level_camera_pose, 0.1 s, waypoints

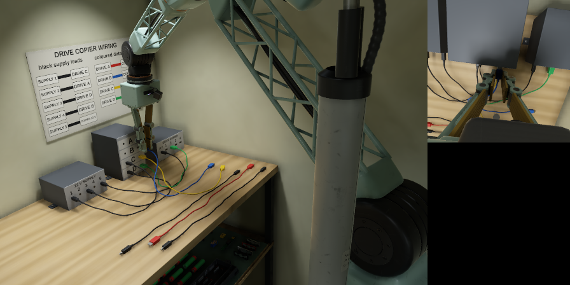R -282 491 1248, -5 100 3, 58 1 82, 16. Base. Camera 613, -2 37 93, 100 5 0
R430623562495600503558501582016 B500500500

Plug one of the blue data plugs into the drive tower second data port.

R429623562495600504557500582000
